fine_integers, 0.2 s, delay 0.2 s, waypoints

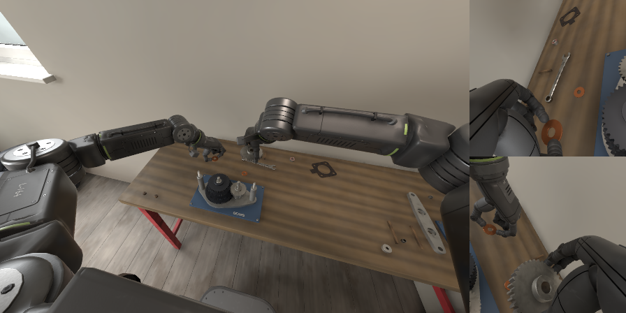R 507 57 1062, 0 0 -100, 89 45 -1, 61, tips 13 1 105, 20 75 106, 5 75 105, -9 36 47, -18 35 42. L 547 205 946, 0 0 -100, -70 71 0, 13, tips 14 -21 91, 15 -56 92, 5 -37 57, -8 -34 50, -18 -33 46. Base. Camera 132 25 1427, 67 16 -72, 23 -97 0
50684,5667,106170,-16443,-26756,98,6112,1286,147,10466,1994,7547,10556,545,7490,10538,-892,3609,4695,-1841,3533,4229,54748,20463,94631,11955,-29044,-30,1308,1406,-2067,9136,1484,-5556,9195,529,-3714,5656,-808,-3441,5041,-1817,-3343,4573,0,0,0

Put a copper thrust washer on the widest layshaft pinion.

49829,6199,104542,-16316,-26809,23,4662,1283,2041,10390,1951,6666,10546,488,6568,10416,-911,3633,4690,-1795,3487,4274,54782,20292,94650,12112,-28987,-49,0,1427,-2499,8891,1551,-5007,8925,532,-3719,5581,-814,-3443,5049,-1783,-3364,4514,38,-91,-10
